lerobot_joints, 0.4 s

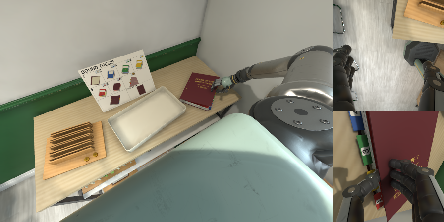R joints 70 78 -127 59 -2 40 67, 457 -660 852, 46 31 -83, 68 47 56, 13, tips 0 -19 147, 23 11 145, 0 11 145, -23 11 145. L joints 137 11 120 106 39 34 -121, 389 578 1132, 0 0 -100, 0 -100 0, 126, tips 0 76 145, 23 -74 147, 0 -74 147, -23 -74 147. Torso joints 842. Base. Head -32 58. Camera 112 -38 1553, 45 -27 -85, -52 -85 0
{"right_j1.pos": 69.6, "right_j2.pos": 77.9, "right_j3.pos": -127.0, "right_j4.pos": 58.5, "right_j5.pos": -1.9, "right_j6.pos": 40.1, "right_j7.pos": 67.4, "right_grip.pos": 10, "right_thumb_x.pos": 0.0, "right_thumb_y.pos": -19.4, "right_thumb_z.pos": 146.9, "right_index_x.pos": 23.0, "right_index_y.pos": 10.9, "right_index_z.pos": 145.0, "right_middle_x.pos": 0.0, "right_middle_y.pos": 10.9, "right_middle_z.pos": 145.4, "right_ring_x.pos": -23.0, "right_ring_y.pos": 10.7, "right_ring_z.pos": 145.4, "left_j1.pos": 137.4, "left_j2.pos": 11.2, "left_j3.pos": 120.1, "left_j4.pos": 106.1, "left_j5.pos": 38.5, "left_j6.pos": 34.4, "left_j7.pos": -120.8, "left_grip.pos": 100, "left_thumb_x.pos": 0.0, "left_thumb_y.pos": 75.7, "left_thumb_z.pos": 144.9, "left_index_x.pos": 23.0, "left_index_y.pos": -74.1, "left_index_z.pos": 146.5, "left_middle_x.pos": 0.0, "left_middle_y.pos": -74.1, "left_middle_z.pos": 146.5, "left_ring_x.pos": -23.0, "left_ring_y.pos": -74.1, "left_ring_z.pos": 146.5, "t1.pos": 841.7, "forward.pos": 0.0, "left.pos": 0.0, "turn_left.pos": 0.0, "pan.pos": -31.6, "tilt.pos": 58.3}

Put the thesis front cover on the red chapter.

{"right_j1.pos": 68.1, "right_j2.pos": 76.1, "right_j3.pos": -127.5, "right_j4.pos": 56.6, "right_j5.pos": -2.9, "right_j6.pos": 39.3, "right_j7.pos": 67.2, "right_grip.pos": 28, "right_thumb_x.pos": 0.0, "right_thumb_y.pos": -27.0, "right_thumb_z.pos": 143.2, "right_index_x.pos": 23.0, "right_index_y.pos": 25.6, "right_index_z.pos": 146.5, "right_middle_x.pos": 0.0, "right_middle_y.pos": 24.7, "right_middle_z.pos": 146.4, "right_ring_x.pos": -23.0, "right_ring_y.pos": 23.5, "right_ring_z.pos": 146.3, "left_j1.pos": 137.5, "left_j2.pos": 11.2, "left_j3.pos": 120.0, "left_j4.pos": 106.3, "left_j5.pos": 38.6, "left_j6.pos": 34.3, "left_j7.pos": -121.0, "left_grip.pos": 100, "left_thumb_x.pos": 0.0, "left_thumb_y.pos": 75.8, "left_thumb_z.pos": 144.9, "left_index_x.pos": 23.0, "left_index_y.pos": -74.1, "left_index_z.pos": 146.5, "left_middle_x.pos": 0.0, "left_middle_y.pos": -74.1, "left_middle_z.pos": 146.5, "left_ring_x.pos": -23.0, "left_ring_y.pos": -74.1, "left_ring_z.pos": 146.5, "t1.pos": 841.8, "forward.pos": 0.1, "left.pos": 0.1, "turn_left.pos": 0.0, "pan.pos": -31.4, "tilt.pos": 58.3}
